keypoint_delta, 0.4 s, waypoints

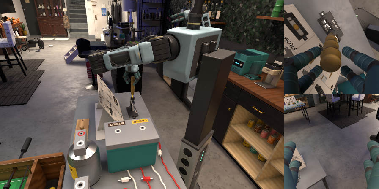R 251 97 1403, -90 35 25, 29 7 95, 112, tips 19 -66 131, 19 66 131, -19 66 131, -19 -66 131. L -50 468 1009, 0 100 0, 95 0 -32, 32, tips 19 24 131, 19 -24 131, -19 -24 131, -19 24 131. Base. Camera 735, 2 49 87, 100 -4 0

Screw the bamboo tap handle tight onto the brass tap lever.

R500500500499500500499500500 L508502499490500521508500480t500491500i500502500m500509500r500492500 B500500500
